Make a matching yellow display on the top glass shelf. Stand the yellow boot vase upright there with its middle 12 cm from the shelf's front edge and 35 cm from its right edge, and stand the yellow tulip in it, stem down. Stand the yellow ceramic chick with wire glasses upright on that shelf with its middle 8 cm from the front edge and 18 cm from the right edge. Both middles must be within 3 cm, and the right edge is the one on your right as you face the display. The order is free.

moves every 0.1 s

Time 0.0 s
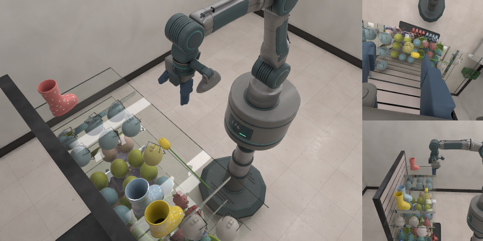C552 R500667398500600501568500427090e574609458

R501499501500500500479
R501500497499500501500
R501502491498500502500
R502504481496500504500
R502508470494500507500
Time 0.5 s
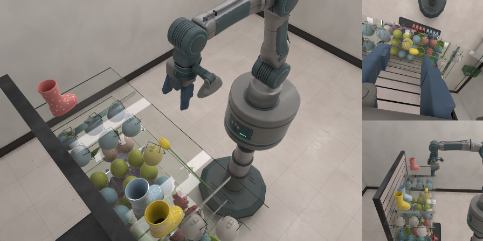C552 R500669392496600497568500427069e574609458

R502510459492501509500
R501512451490501510500
R501513447489500511500
R501514446489500512500
R501513447489501512500
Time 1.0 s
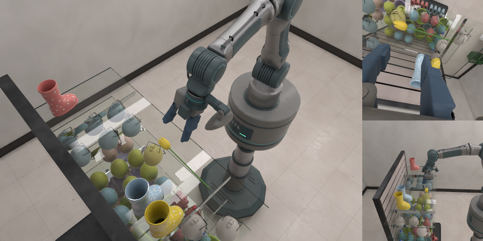C552 R500677365477595480567501426069e576610452

R501513447489501512500
R500513447489500512500
R500513447488500512500
R501512447488500512500
R501512447489500512500
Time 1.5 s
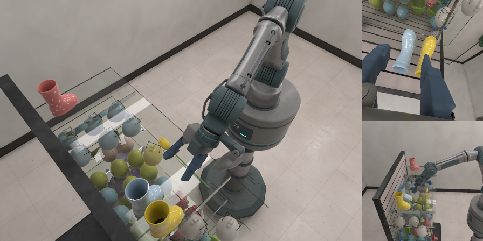C552 R500684336458583464566501425069e576613442

R501511451489500511500
R500509456490500510500
R500506468492500508500
R500504479494500505500
R500501490
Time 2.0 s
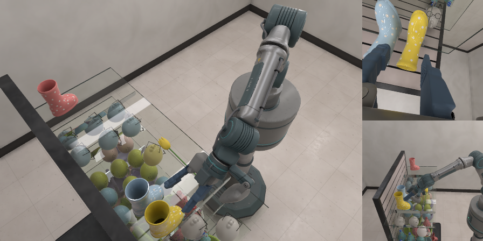C552 R500689317447571454566500425069e575618431

hold
R500498502499500501500
hold
hold
hold
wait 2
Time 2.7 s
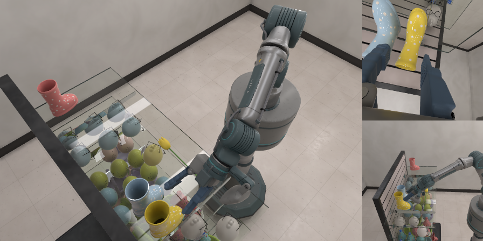C552 R500689317447571453566500425069e575619431

R500497504
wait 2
R500498502
R500498502
hold
R498501501
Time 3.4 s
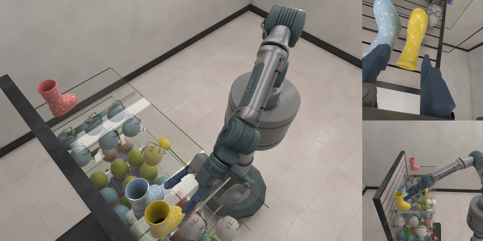C552 R500688317447571453566500425069e575618431

R496504499
R490509495
R486514492
R482519489
R480521488
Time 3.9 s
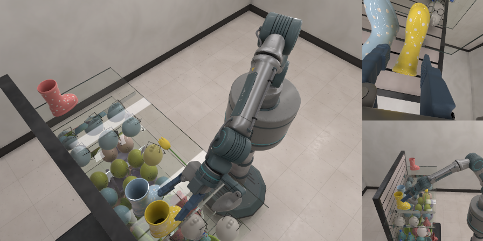C552 R495695313447571454566500425069e571623425

R481519489500500500500
R484515491
R489510494
R492507497
R495504499
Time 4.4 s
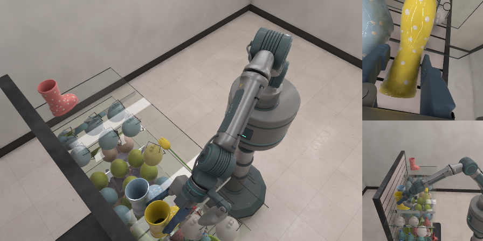C552 R487703308447571454566500425069e565630419

R496502500
hold
hold
R500499503500500500460
R500499503500500500460
R500498503500500500460
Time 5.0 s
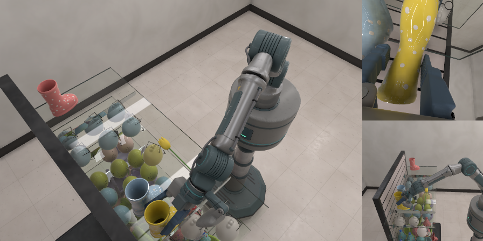C552 R486704307447571454566500425069e564631418

R500498502
R500498502500500500490
R501498502500500500490
R501498502500500500490
hold
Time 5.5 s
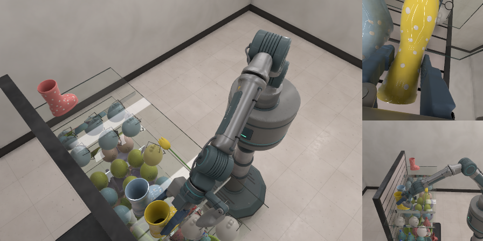C552 R486704307447571454566500425061e564631418

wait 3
R500498502
hold
R501497503
R502494504
R503490505
R504485506
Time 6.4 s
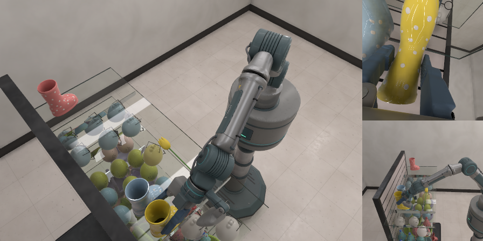C552 R486703308447571454566500425061e565630419

R505483506
R506483506
R504487505
R502490504
R501494503
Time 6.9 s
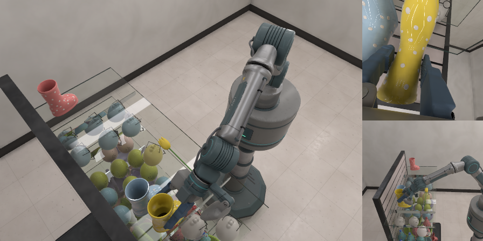C552 R488696309447571454566500425061e567627421

R501497503
hold
hold
R504496506
R508494512
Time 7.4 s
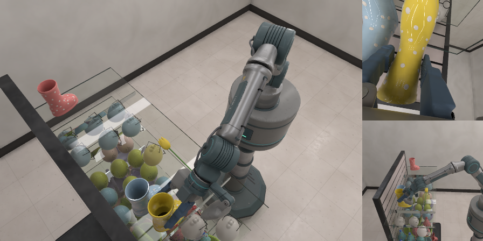C552 R489696310447571454566500425061e567626422

R512490521500501500500
R514487530500502500500
R511484539501503500500
R506482545501503500500
R496483548
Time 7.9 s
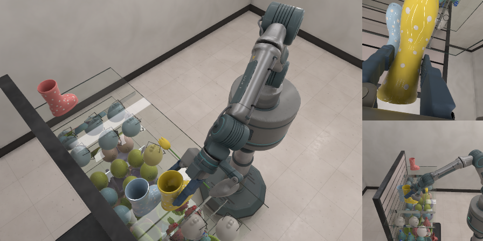C552 R494690326445571455563500423061e574617435

R488486550501502500500
R482490549501502500500
R479493547500502500500
R476496547501502500500
R474498546501502500500
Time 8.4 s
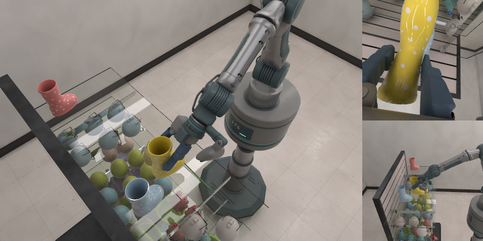C552 R485686351444571457561500421061e576610451

R472500545501502500500
R472502545501502500500
R472503544500502500500
R472505543
R471507543501502501500
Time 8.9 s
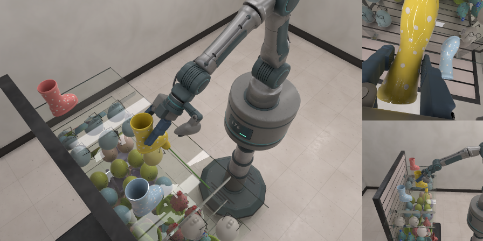C552 R469688374443571458559499419061e574609459

R472509543
R473510542501502500500
R473511542
R475514538
R479516534501501501500
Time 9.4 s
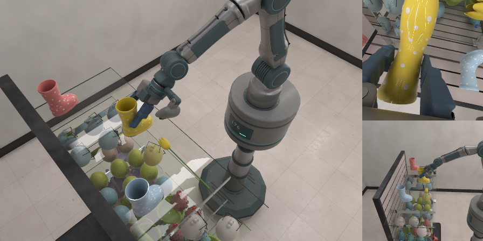C552 R454695395442571460557500418061e568610462

R485516525
R491516517
R497513508500501500500
R501510503
R503506501
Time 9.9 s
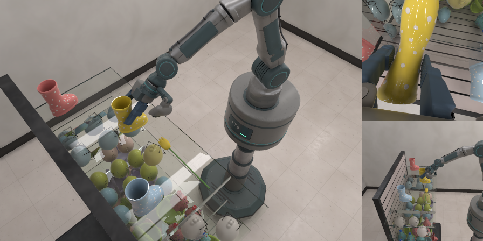C552 R448703403442571460556500417061e563611463

R503503501
hold
hold
R502500499500500500510
R503500498
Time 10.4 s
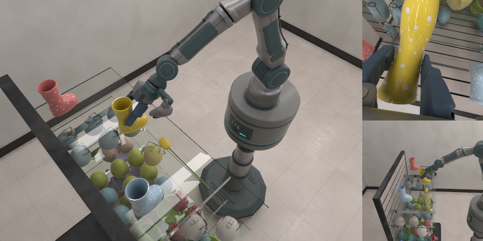C552 R449704403441571461556500417061e563612462

hold
hold
hold
R502498501
hold
hold
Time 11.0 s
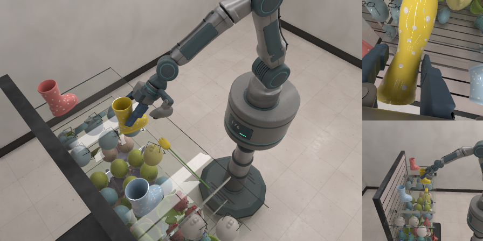C552 R449705402442571461556500417071e563612462

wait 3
R503499499
hold
R503499499
hold
hold
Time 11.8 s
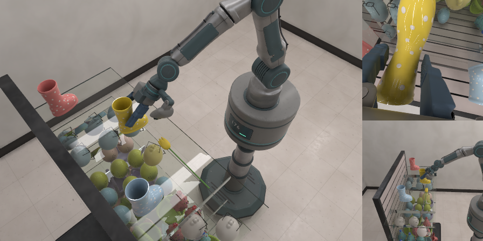C552 R449705402442571461556500417071e563612462

R505495503
R510490506
R517483509
R523478512
R524477511500503498500
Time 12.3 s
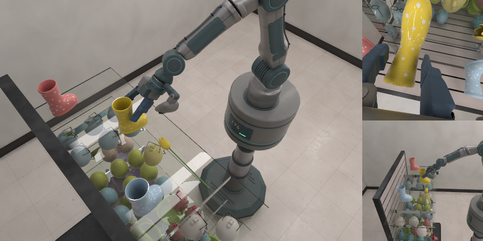C552 R455699405441571460556500417071e571609466

R523480508499506496500
R518487501499509493500
R514493496499512492500
R510496493498514491500
R509498493498515490500
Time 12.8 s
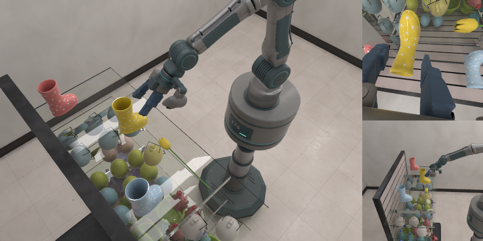C552 R464693405444577469540492409071e578607467

R509499493498516490500
R509499492498516490475
R510500492498516490500
R510502491498516490500
R510503491498515490500
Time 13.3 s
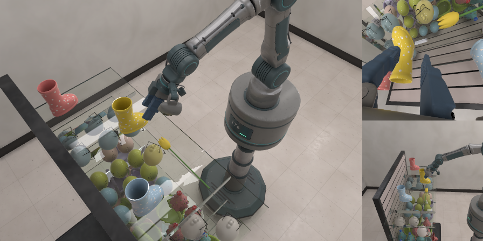C552 R468693401451586482509485402046e575608463

R510504491498515490500
R509504492498515490500
R510503492498515490500
R510503491497515490500
R510503491497516490500
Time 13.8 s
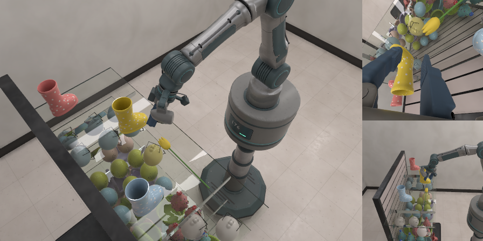C552 R472695396464593491478482404046e569610457

R510504491498516490500
R510504491498515490500
R510505491498515490500
R510506492498515490500
R510509491498515490500
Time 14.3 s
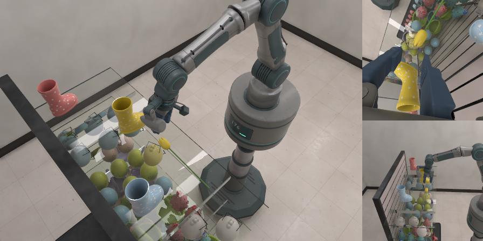C552 R477699391480598496448486416046e563614451

R509511491498515491500
R509510492498513492500
R508508493498511492500
R506506496499508494500
R504504497499505497500
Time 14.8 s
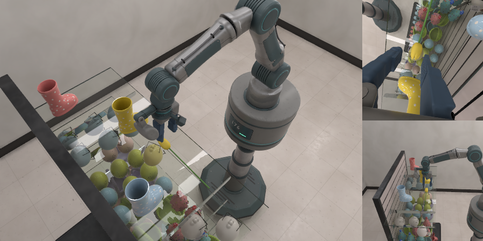C552 R481704386494600496429493430046e558618447

R503501499499503499500
hold
hold
hold
hold
hold
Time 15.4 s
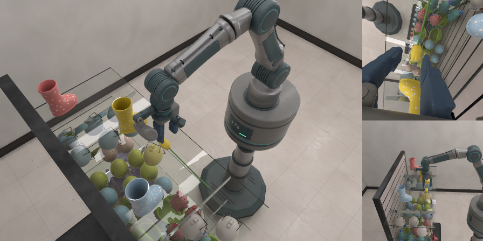C552 R481705386495600495427493432046e558618446

R501503501
R501509501
R501516500
R500521500
R501524500
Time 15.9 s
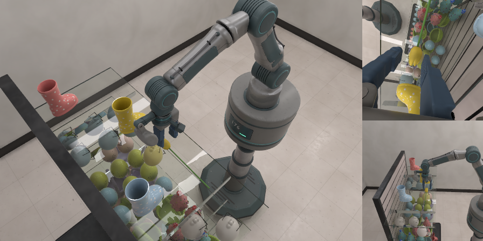C552 R481713386495600496427493432046e556619445

R501523501500499500500
R502517502
R503511503
R502505502499500500500
R502502501
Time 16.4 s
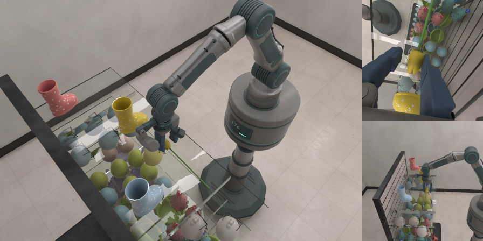C552 R481720386495600495428493431046e554620444

hold
hold
R501499501500500500478
hold
hold
hold
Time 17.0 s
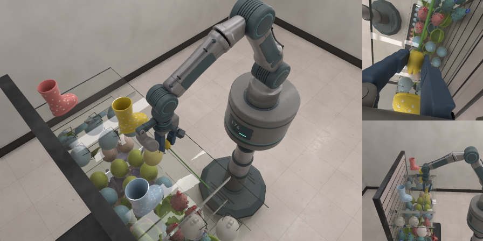C552 R481720386495600495428493431030e554620444

hold
hold
hold
hold
R501496501
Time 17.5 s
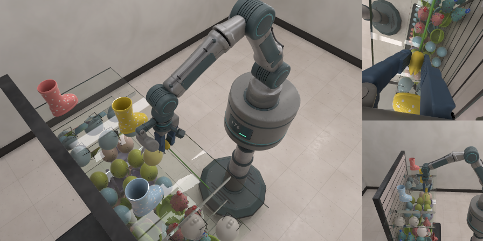C552 R481720386495600495428493431026e554620444

R501492502
R500486503
R500482503
R499480503
R499480503
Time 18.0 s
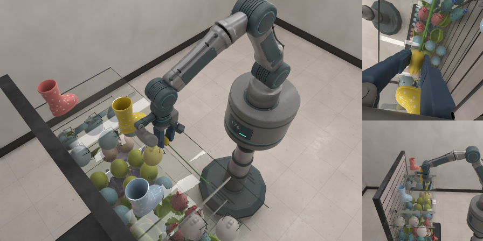C552 R481715387495600495428493431026e556619446

R499484503
R500489502
hold
hold
hold
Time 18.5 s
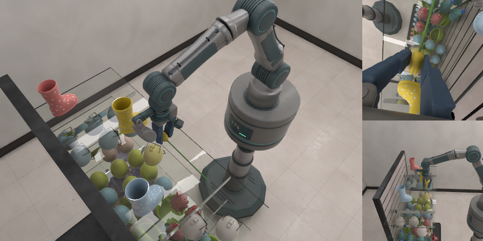C552 R480709388495600495428493431026e556618447

R499496501500499502500
R496493500499497504500
R491487500497495506500
R486483500495492509500
R482478500495490512500
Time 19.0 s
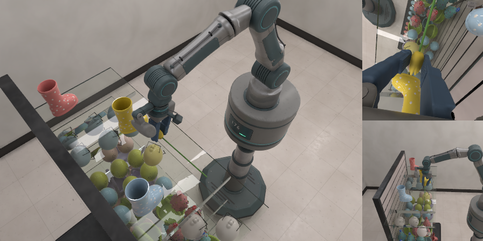C552 R475705387487599490434484426026e558617449

R480474500495489513500
R479472500495489514500
R479471500496489515500
R481469501497489516500
R482466502497489516500
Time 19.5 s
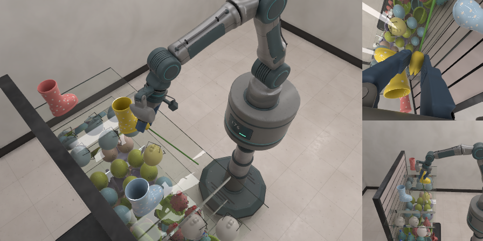C552 R463689387464590477460463416026e564613455

R482465503498489516500
R482463503498490516500
R484462503499491517500
R485461504500491517500
R487460506501491517500
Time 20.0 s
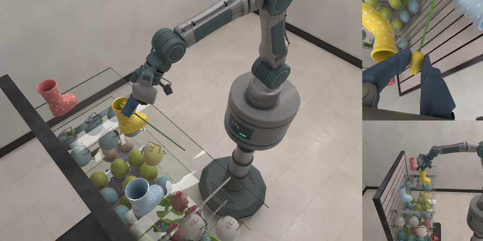C552 R453669389444576467489454412026e570610460

R487459506501492517500
R488459506501492518500
R489460507502493518500
R491460508502493518500
R492461508503494518500
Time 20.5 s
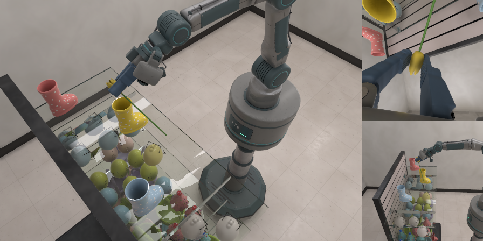C552 R447648392428556460517458411026e576607465

R494462509503495518500
R496464509504495518500
R497464511504495518500
R498466512505496518500
R499468512505497518500
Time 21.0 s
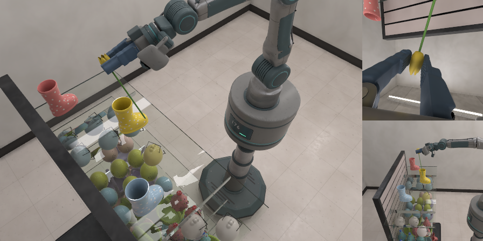C552 R444630397417534457536474410026e582606470

R500470511505498518500
R502475512505498518500
R504482512505498518500
R504489513505499516500
R504494512505500514500
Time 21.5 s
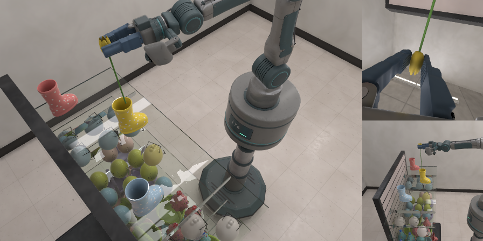C552 R445621402411513455544493411026e587605473

R503498509503501511500
R503499506502500507500
R503499503501500503500
R502498502
hold
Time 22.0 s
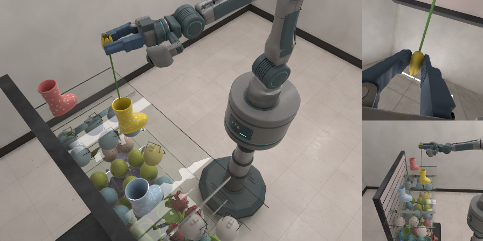C552 R445621405410505456544502410026e589605474

hold
R501502502
R501507504
R500516505501501499500
R498526504501501498500
R496536502502501496500
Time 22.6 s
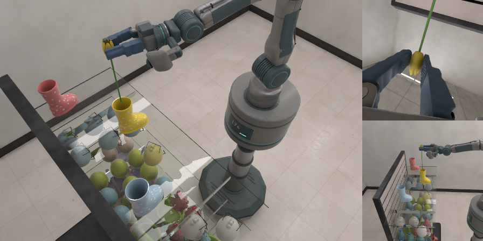C552 R445628406410506457543502410026e588605474

R494543500502501495500
R492546498503501494500
R492548497503500494500
R493545497503500494500
R495539498502500495500
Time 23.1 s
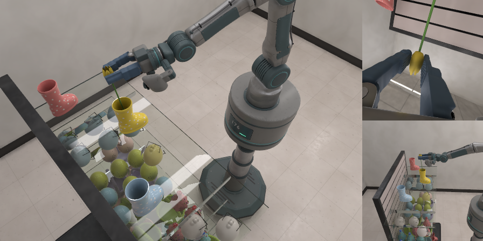C552 R440652405411518458543502410026e579606469

R497528498502500496500
R498520499502500497500
R499512499
R500506499500500499500
hold
